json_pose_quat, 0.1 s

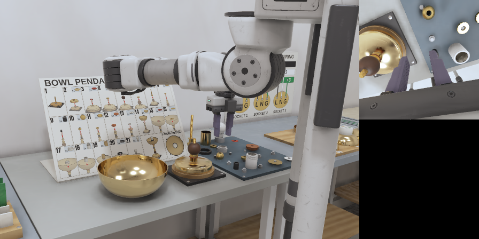R 354 -390 115, 0 1 -100, -74 -68 0, 34. Base. Camera 179 738 425, 27 -93 -23, -96 -28 4
{"arm": {"position": [0.354, -0.390, 0.115], "rotation": [0.004, -0.916, 0.402, 0.003], "gripper": 0.034}, "base": [0.000, 0.000, 0.000]}

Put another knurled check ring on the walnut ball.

{"arm": {"position": [0.323, -0.422, 0.094], "rotation": [-0.001, -0.932, 0.362, 0.002]}}
